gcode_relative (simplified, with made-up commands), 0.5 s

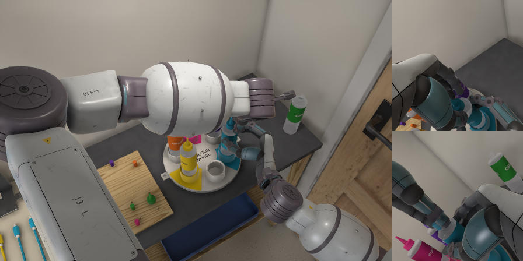R 678 11 936, 73 66 -20, 67 -74 0, 39, tips 22 29 153, 34 89 154, 9 88 154. L 689 16 992, -1 -3 -100, -96 -28 2, 34, tips 21 -31 153, 34 -85 154, 9 -85 155. Base. Camera 129 215 1757, 58 -10 -81, -18 -98 -1

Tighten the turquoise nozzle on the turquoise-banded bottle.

T1 G91 G1 X0.0 Y0.0 Z0.0 A0.0 B0.0 C0.0 S24.3
T2 G91 G1 X1.1 Y1.8 Z-0.1 A0.5 B-0.2 C41.1 S23.0
T2 M100 (thumb) -0.2 -6.9 0.0
T2 M100 (index) 0.0 6.5 0.0
T2 M100 (middle) 0.0 7.6 0.0
